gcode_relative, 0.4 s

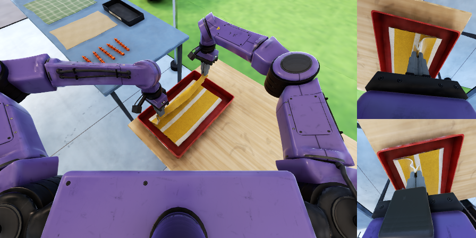R 630 -137 151, -9 -9 -99, -67 -73 13, 6. L 393 78 152, -9 -10 -99, 67 73 -13, 4. Base. Head 0 64. Camera 112 0 664, 44 0 -90, 0 -100 0

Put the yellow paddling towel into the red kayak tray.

T1 G91 G1 X-13.7 Y-14.1 Z-21.7 A-3.7 B3.1 C0.0 S7.1
T2 G91 G1 X-13.8 Y-14.3 Z-21.7 A-4.1 B3.1 C-0.1 S1.3
